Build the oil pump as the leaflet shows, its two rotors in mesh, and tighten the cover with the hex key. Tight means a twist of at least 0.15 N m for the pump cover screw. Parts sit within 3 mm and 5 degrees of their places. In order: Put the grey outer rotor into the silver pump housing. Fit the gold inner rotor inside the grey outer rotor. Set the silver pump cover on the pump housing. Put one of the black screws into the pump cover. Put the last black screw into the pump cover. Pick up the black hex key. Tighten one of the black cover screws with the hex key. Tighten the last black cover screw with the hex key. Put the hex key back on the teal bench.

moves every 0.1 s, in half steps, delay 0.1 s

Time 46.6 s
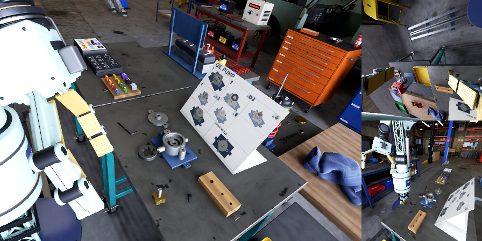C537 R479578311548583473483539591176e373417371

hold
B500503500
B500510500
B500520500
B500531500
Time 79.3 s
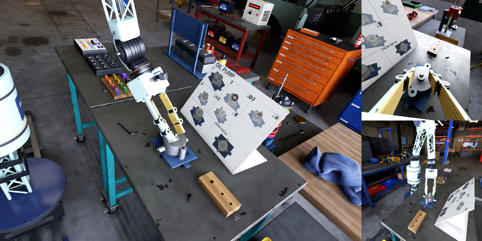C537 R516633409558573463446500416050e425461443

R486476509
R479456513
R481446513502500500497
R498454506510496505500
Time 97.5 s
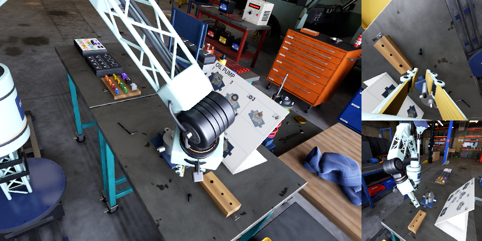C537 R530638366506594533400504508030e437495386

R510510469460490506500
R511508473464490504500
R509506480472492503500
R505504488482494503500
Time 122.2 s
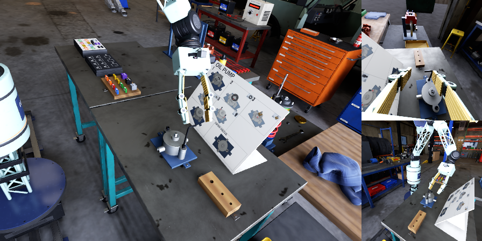C537 R533611409522571433405500468076e431468459

R520500499
R532500490
R535500480
R530500466
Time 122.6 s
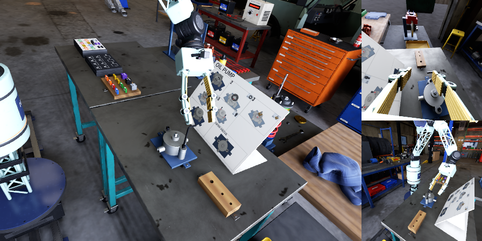C537 R538611408522571433405499468076e434471458

R518502457
R502500454
R488500455
R474500469
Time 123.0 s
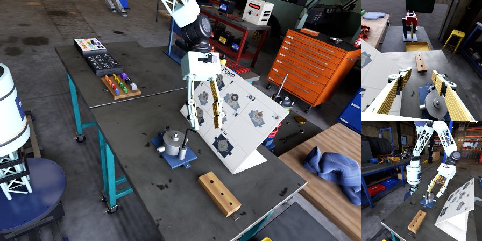C537 R540611399522571433405499469076e434471452

R463500484
R458500502
R459500518
R470502534
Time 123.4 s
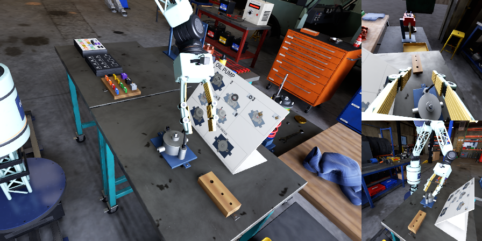C537 R533611397523571433405500467076e430466452

R480502543
R498502546
R512500543
R528502531
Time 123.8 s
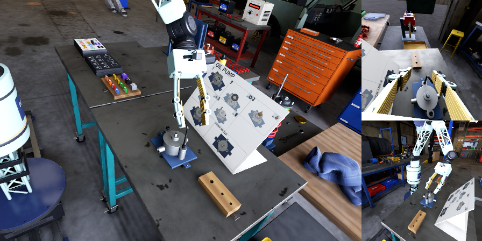C537 R530611405523570433405500467076e429466457

R535502518
R540502500
R539500484
R532500466
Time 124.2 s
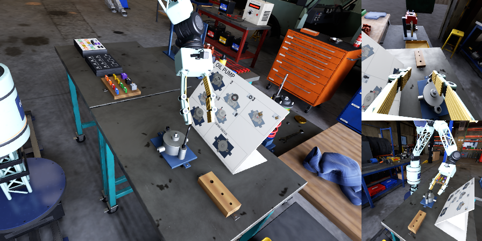C537 R537611408522571433405499469076e434471458

R522500457
R506500454
R490500454
R474500467
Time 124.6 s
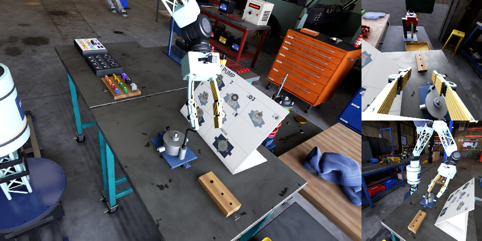C537 R540612399521571433405499469076e435472452

R465500480
R458500498
R459500514
R468500534
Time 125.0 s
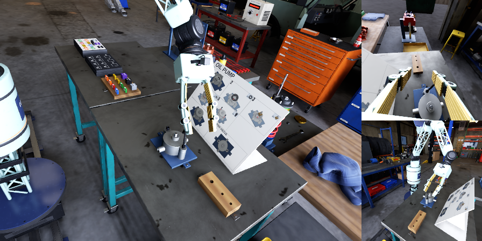C537 R533611396523571433405500467076e430467452

R478502543
R494504546
R510500544
R526500533
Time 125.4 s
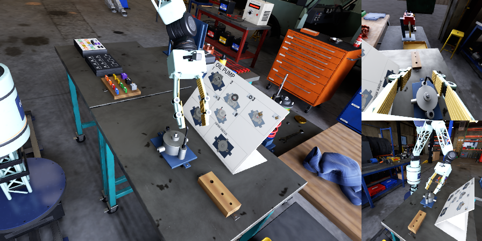C537 R530612405523570433405500467076e429466457

R535500520
R540502504
R541502486
R532500468
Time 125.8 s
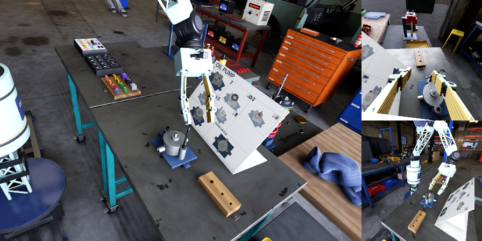C537 R537612408522571433405499468076e434471458

R524502459
R508500454
R492500454
R474500465
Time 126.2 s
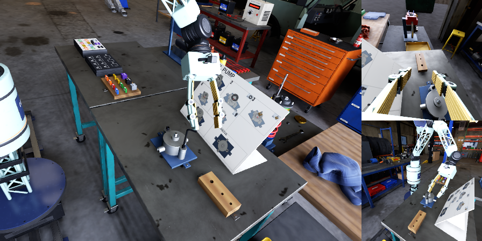C537 R541612399521571433405499469076e435472453

R467498480
R460500496
R459502512
R465500530
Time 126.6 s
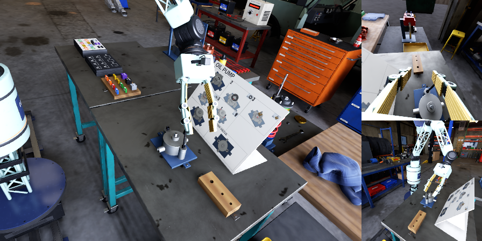C537 R533612396523571433405500468076e430467452

R476500539
R492502544
R508502546
R524502537
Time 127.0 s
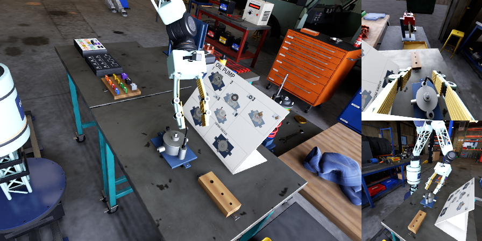C537 R530612405523570433406500467076e429466457

R533502522
R540502506
R541500488
R535500470
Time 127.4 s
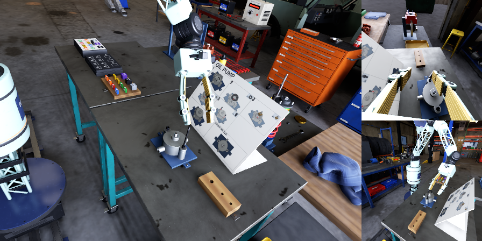C537 R537612408522571433405499468076e434471458

R524502459
R510500455
R496500454
R478500463
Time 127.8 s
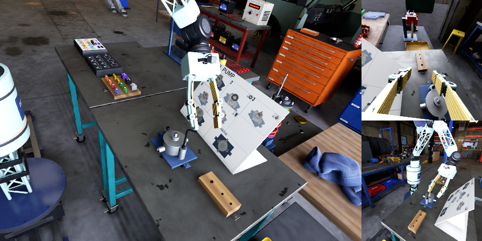C537 R541612400521571433405499469076e435472453

R467500476
R460498492
R458500510
R465500528
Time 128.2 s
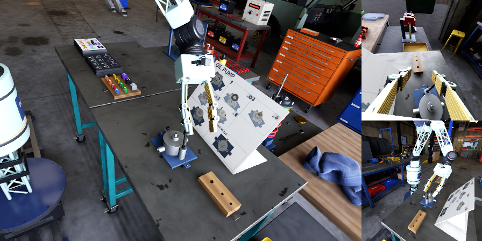C537 R534612396523571433405500468076e431467452

R474502539
R490502545
R504502546
R518502537
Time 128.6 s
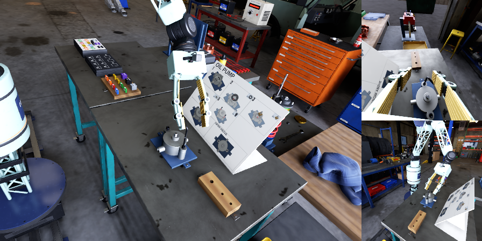C537 R530612404523570433406500467076e430466457

R525502525
R527502515
R526500507
R522502501
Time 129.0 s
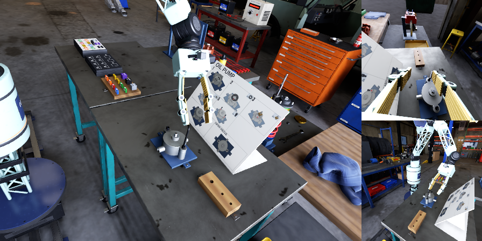C537 R534612409522571433405499468076e433470459

R520504497
R514504497
R510502497
R506500498
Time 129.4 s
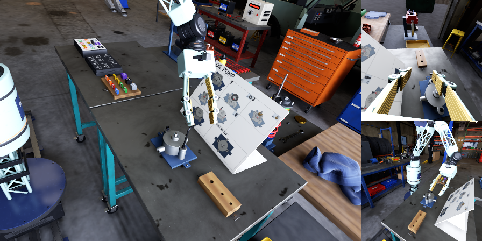C537 R538613409522571433405499468076e434472459

hold
hold
hold
R506502498
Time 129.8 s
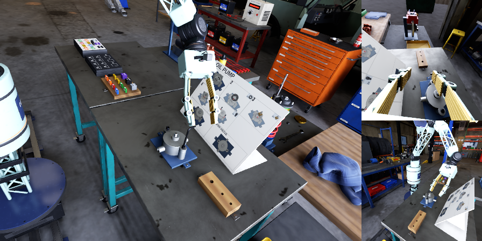C537 R538613409522571433405500468076e434472459

R510502495
R512502493
R510502493
R508504494
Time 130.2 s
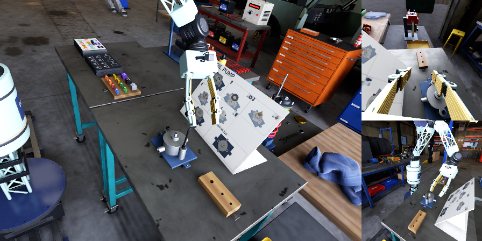C537 R540613408521571433405499469077e435473458

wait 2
R506504498
hold
R508504496
R510504491
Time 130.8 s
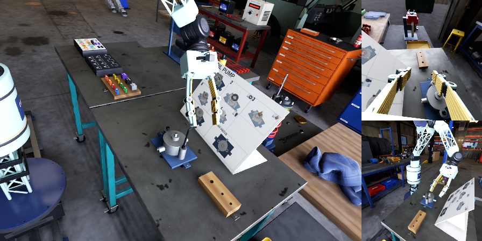C537 R540613408521571433405499469077e436473458

R509504490
R509504490
hold
hold
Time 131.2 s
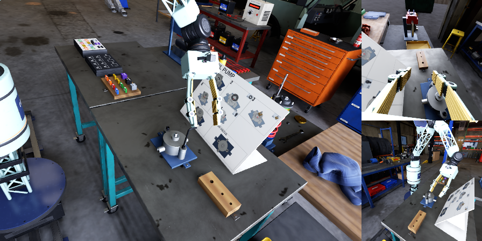C537 R541612407521571433405499469077e436474458

hold
hold
hold
R504506494
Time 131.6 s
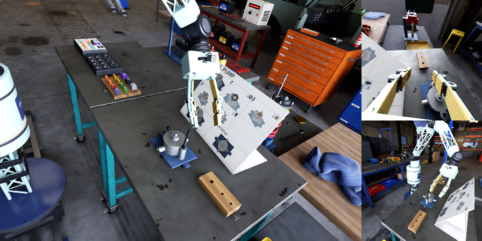C537 R541612406521571432405499469077e436474457

R505506490
R505506490
R507506488
hold
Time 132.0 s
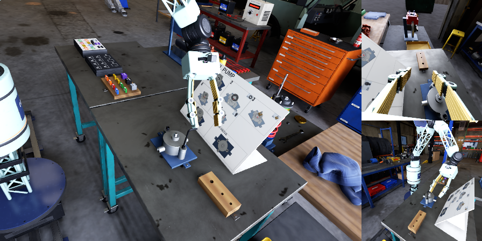C537 R541612406521571433405499469077e436474457

hold
R498506496
R490504505
R481494515
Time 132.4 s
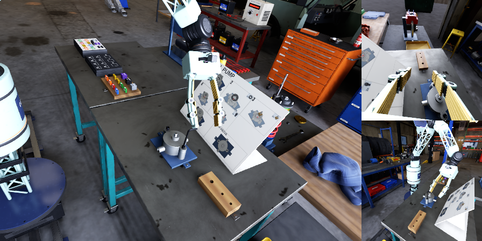C537 R541612406521571433405499469076e436473457

R475484521500496498496
R471476514496490498500
R466482504492482500489
R460500496490474501500
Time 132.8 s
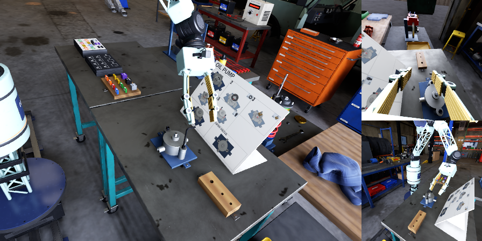C537 R536609409526569432407499464069e429466459

R454518496492468500493
R450528497496466500500
R446530497500466502491
R444530499504468504500
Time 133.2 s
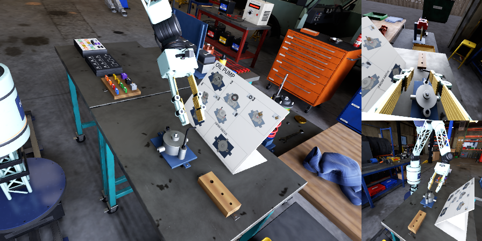C537 R526613408542565437418497443055e423460456

R446532497508468504485
R459540490510474505500
R477546483510482505488
R497542484508490506500
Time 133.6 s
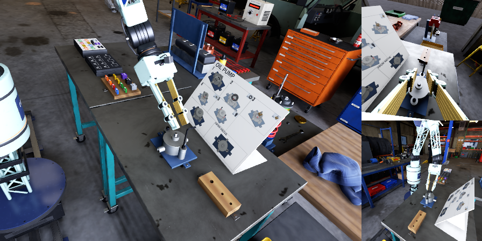C537 R516620407553568450432499427032e420457448

R505528488
R508512494
hold
hold
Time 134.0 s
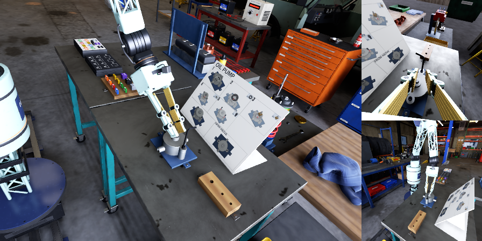C537 R516626405553571453434500425029e422459446

hold
R500500500
hold
hold
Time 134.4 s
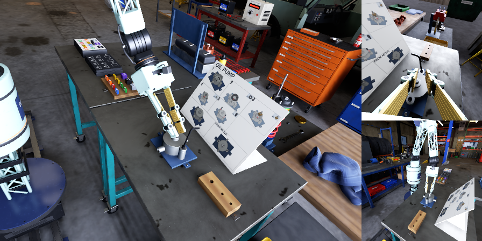C537 R516625405553571453434500425029e422459446

hold
hold
hold
hold
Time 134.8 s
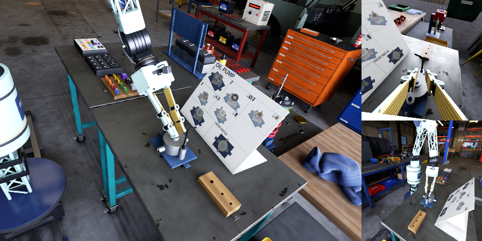C537 R516625405553571453434500425029e422459446

hold
R502502498500498500500
R504502496500494500500
R508504492500486500500
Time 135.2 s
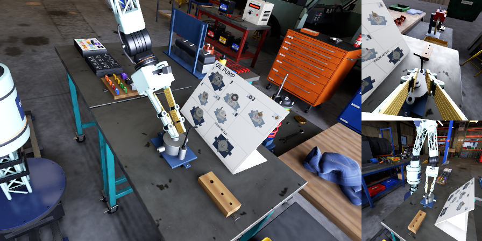C537 R517626405553571454435500424029e422459445

R509506488500480500500
R509510486500478500500
R509510488500480500500
R509508488502486498500
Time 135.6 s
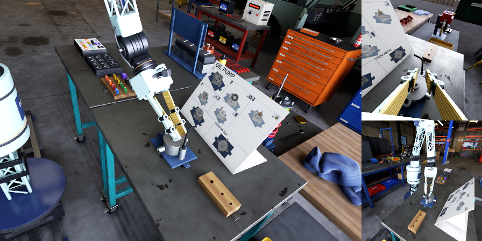C537 R518627402559571461445499416029e422459439

R511508487502492500500
R511508487
R512508491
hold
